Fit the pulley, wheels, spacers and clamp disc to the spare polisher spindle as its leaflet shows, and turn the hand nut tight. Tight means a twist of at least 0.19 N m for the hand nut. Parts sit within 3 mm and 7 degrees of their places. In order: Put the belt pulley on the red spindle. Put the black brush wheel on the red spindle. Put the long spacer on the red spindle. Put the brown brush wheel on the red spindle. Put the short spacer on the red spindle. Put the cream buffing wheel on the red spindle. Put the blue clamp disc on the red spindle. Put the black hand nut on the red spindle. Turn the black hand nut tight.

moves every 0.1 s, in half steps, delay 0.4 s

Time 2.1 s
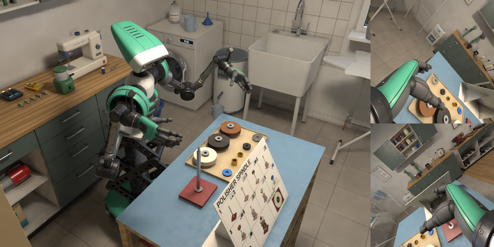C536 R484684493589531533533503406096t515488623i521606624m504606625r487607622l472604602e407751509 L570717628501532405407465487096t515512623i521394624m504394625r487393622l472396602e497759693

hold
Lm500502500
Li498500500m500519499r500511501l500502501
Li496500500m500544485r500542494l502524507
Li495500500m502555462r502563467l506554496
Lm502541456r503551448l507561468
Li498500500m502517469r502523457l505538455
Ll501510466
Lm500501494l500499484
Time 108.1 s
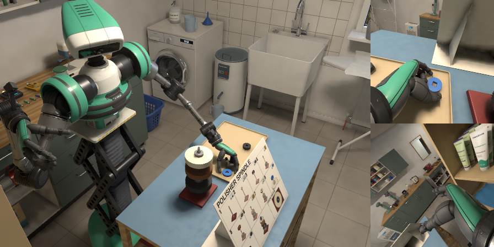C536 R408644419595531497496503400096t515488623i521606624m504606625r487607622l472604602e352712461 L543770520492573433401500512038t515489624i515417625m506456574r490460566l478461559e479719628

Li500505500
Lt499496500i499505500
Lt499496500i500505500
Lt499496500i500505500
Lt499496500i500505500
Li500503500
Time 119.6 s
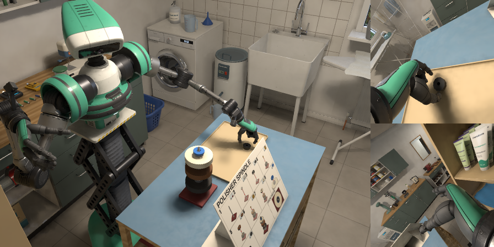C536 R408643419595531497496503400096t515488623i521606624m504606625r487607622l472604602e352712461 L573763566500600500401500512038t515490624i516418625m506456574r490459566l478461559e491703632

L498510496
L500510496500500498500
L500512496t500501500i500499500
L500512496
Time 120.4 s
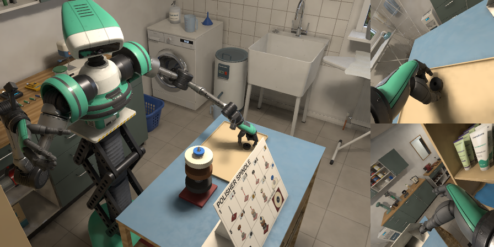C536 R408643419595531497496503400096t515488623i521606624m504606625r487607622l472604602e352712461 L573767565500600500401500512035t515487624i515419625m506457575r490459566l478461559e491705630

L500512500
L500512500
L500500500
hold
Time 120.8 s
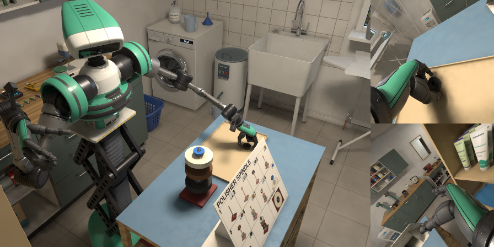C536 R408644419595531497496503400096t515488623i521606624m504606625r487607622l472604602e352712461 L573769565500600500401500512035t515487624i515419625m506457575r490459566l478461559e491706629

hold
hold
hold
hold
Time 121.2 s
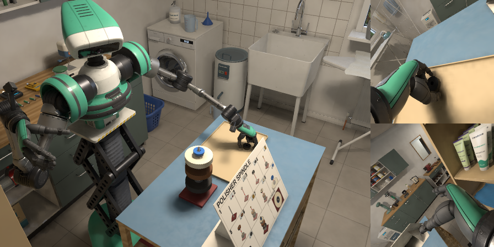C536 R408644419595531497496503400096t515488623i521606624m504606625r487607622l472604602e352712461 L573770565500600500401500512035t515487624i515419625m506457575r490459566l478461559e490706629

L500494500
L500490500
hold
hold
hold
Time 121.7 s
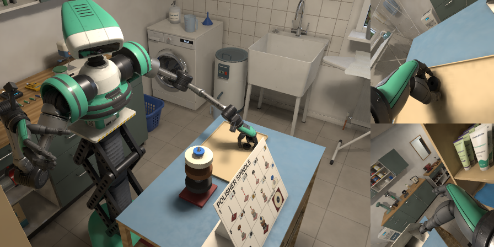C536 R408644419595531497496503400096t515488623i521606624m504606625r487607622l472604602e352712461 L573770565500600500401500512035t515487624i515419625m506457575r490459566l478461559e490706629

Lt500497500i500503500
Lt500495500i500505500
Lt500495500i500505500
Lt500496500i500505500
Lt500496500i500505500
Li500505500
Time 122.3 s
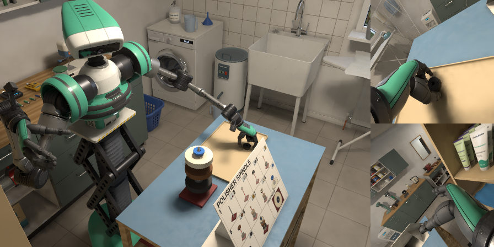C536 R408643419595531497496503400096t515488623i521606624m504606625r487607622l472604602e352712461 L573769565500600500401500512033t515486624i515420625m506457575r490459566l478461559e491706629

Lt500496500i500505500
Lt500498500i500503500m500500499
Lt501493499i501507499m500500497r500500498l501500498
Lt501489498i502511498r500500497
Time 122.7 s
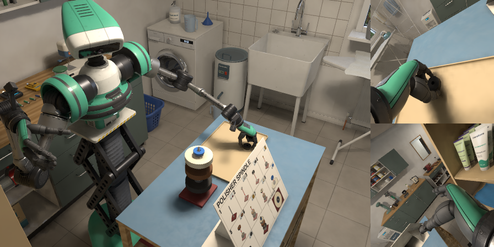C536 R408643419595531497496503400096t515488623i521606624m504606625r487607622l472604602e352712461 L573769565500600500401500512025t515481624i515426626m506457575r490459566l478461559e491706629

L500496500m500500497l501499497
L500484500t501488498i501513497m500500497r500500497
L498464498m500500497r500500497l501500498
L494442496m500500497l500500498
L488426486500502500500m500500497r500500497l500500498
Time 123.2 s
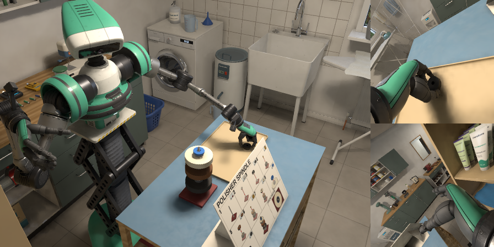C536 R408644419595531497496503400096t515488623i521606624m504606625r487607622l472604602e352712461 L573769565500600500401500512023t515480624i516428626m506456572r490459563l479461558e491706629

L471424467500508500500
L453428447500514500500t501487498m500500497r500499497l500499498
L441436433502516502500
L439438429502516502500m500500497r500499498l500499498
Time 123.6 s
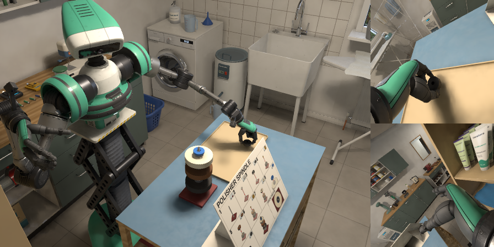C536 R408643419595531497496503400096t515488623i521606624m504606625r487607622l472604602e352712461 L572759563501600500401501512023t515480624i515428625m506456568r490460560l479460555e491703631

L437442427500516502500e512492478
L439440429500516500500
L439440429500516500500m500499499r500499499l500499499
L439440429500518502500
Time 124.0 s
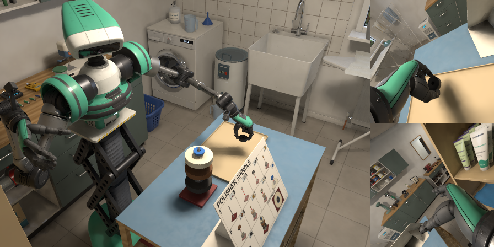C536 R408643419595531497496503400096t515488623i521606624m504606625r487607622l472604602e352712461 L562745552501600501402500522023t515480624i515428625m506456564r490459557l478459552e493702630

L439440429500518502500
L439440429500516502500
L437440429500516500500
L437440429500516500500
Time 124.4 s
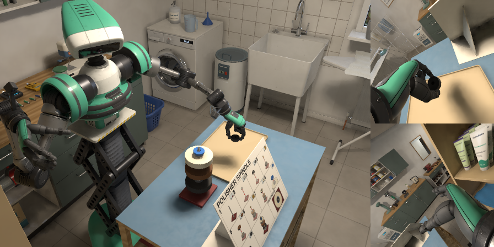C536 R408643419595531497496503400096t515488623i521606624m504606625r487607622l472604602e352712461 L551735539501600500405501531023t515480624i515428625m506456563r490458556l478458551e495701626

L437440431500516500500
L439440431500516502500e513480436
L439440429500518502500
L441442429500516500500
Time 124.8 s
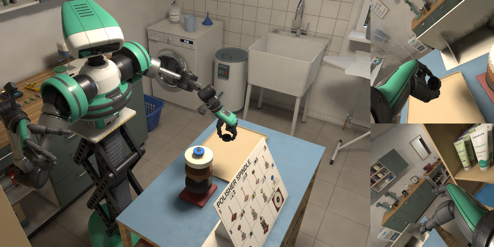C536 R408644419595531497496503400096t515488623i521606624m504606625r487607622l472604602e352712461 L537722523501600500410501543023t515480624i515428625m506455563r490458556l478458551e498700614

L445446435500514500500
L451450445500512500500
L461460455500512500500
L471470467500508500500
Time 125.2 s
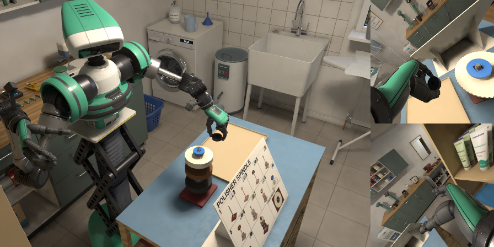C536 R408643419595531497496503400096t515488623i521606624m504606625r487607622l472604602e352712461 L525710509500600500415500553023t515480624i515428625m506455563r490458556l478458551e500696600

L484484482
L494492494498502500500
hold
hold
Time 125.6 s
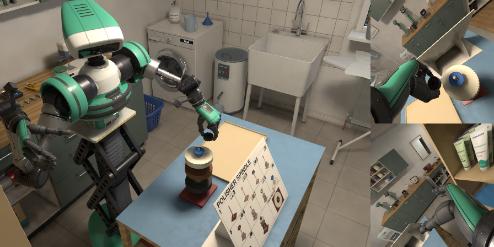C536 R408644419595531497496503400096t515488623i521606624m504606625r487607622l472604602e352712461 L516702500501600501419500559023t515480624i515428625m506455563r490458556l478458551e499692590

hold
Le510482508
Le522454520
L500498500e527432528
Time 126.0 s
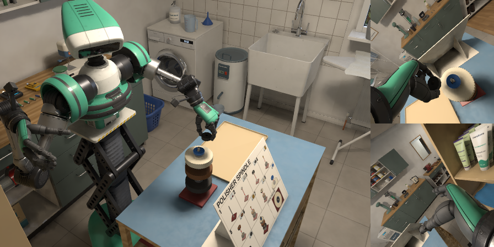C536 R408644419595531497496503400096t515488623i521606624m504606625r487607622l472604602e352712461 L516701499501600500420501560023t515480624i515428625m506455563r490458556l478458551e499692589

Le523424528
Le519422528
Le514424522
Le510422520
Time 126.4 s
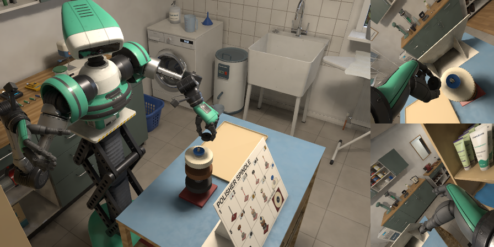C536 R408644419595531497496503400096t515488623i521606624m504606625r487607622l472604602e352712460 L516701499501600500420501560023t515480624i515428625m506455563r490458556l478458551e503685593

L500498500e504418514
Re502500502 Le500420512
Le494420508
L498502500e490422506
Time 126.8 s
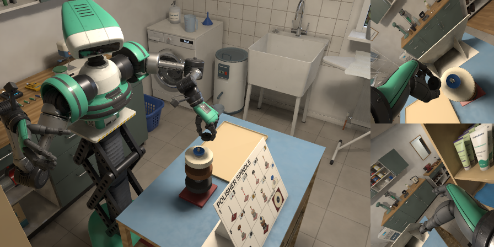C536 R408644419595531497496503400096t515488623i521606624m504606625r487607622l472604602e352712461 L516701499501600500420500560023t515480624i515428625m506455563r490458556l478458551e505674597

Le488432502
L500494500
hold
hold
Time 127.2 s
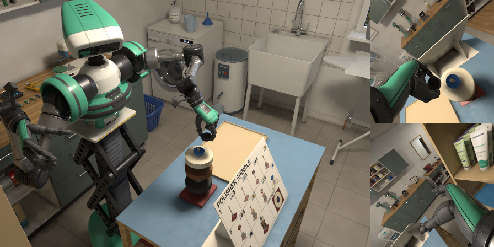C536 R408644419595531497496503400096t515488623i521606624m504606625r487607622l472604602e353713460 L516701499501600500420500560023t515480624i515428625m506455563r490458556l478458551e505654600

hold
hold
L480500480t500488498r499499500
L465500461
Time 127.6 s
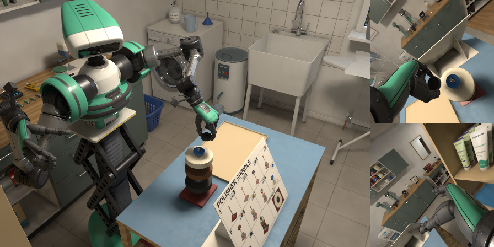C536 R408644419595531497496503400096t515488623i521606624m504606625r487607622l472604602e353712461 L516701499501600500420500560023t515480624i515428625m506455563r490458556l478458551e504649600

L459500455e491492454
L469502465e491490464
L480508480
L492512492
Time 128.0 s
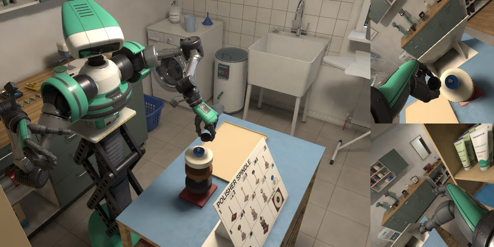C536 R408643419595531497496503400096t515488623i521606624m504606625r487607622l472604602e353712461 L514701497500600500420500560023t515480624i515428625m506455563r490457556l478458551e504649599

L498510500
hold
hold
hold
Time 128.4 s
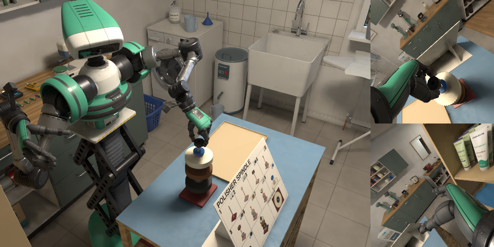C536 R408644419595531497496503400096t515488623i521606624m504606625r487607622l472604602e353712460 L508702490501600500420500560023t515480624i515428625m506455563r490457556l478458551e502648591

hold
L502502502
L502506502500498500500
L502510502
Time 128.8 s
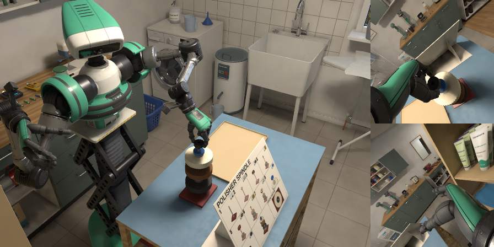C536 R408643419595531497496503400096t515488623i521606624m504606625r487607622l472604602e353712460 L508703490501600500420500560023t515480624i515428625m506455563r490457556l478458551e502648591

L500510500
L500510500
L500510500
L500510500
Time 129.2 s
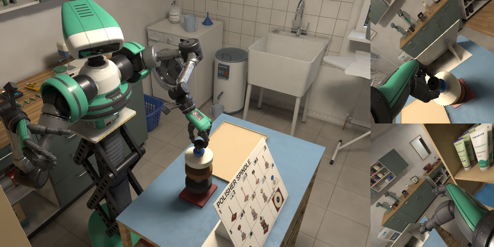C536 R408643419595531497496503400096t515488623i521606624m504606625r487607622l472604602e353712460 L508704491501600500420500559023t515480624i515428625m506455563r490457556l478458551e502649591

L500508502
L502508502
L502510502
hold
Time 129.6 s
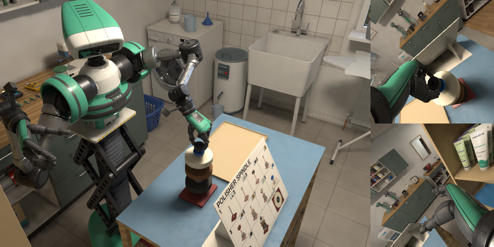C536 R408644419595531497496503400096t515488623i521606624m504606625r487607622l472604602e353712460 L508706491500600500420500559023t515480624i515429625m506455563r490457556l478458551e503650590

hold
L502500500
hold
hold
